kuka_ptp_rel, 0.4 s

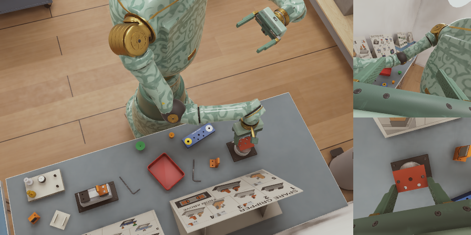R joints 38 8 -41 76 58 -118 -68, 509 -131 960, 17 -12 -98, -59 -81 0, 63. L joints 39 40 -32 114 -71 84 -78, 326 65 1300, -37 -93 -7, -93 36 9, 110. Torso joints 495. Base. Camera 487 -726 2288, -18 35 -92, 82 56 5

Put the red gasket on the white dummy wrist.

R: PTP_REL {A1 0.18, A2 -0.18, A3 -0.47, A4 -1.99, A5 -0.52, A6 1.75, A7 -1.14}
R: GRIP(59.3)
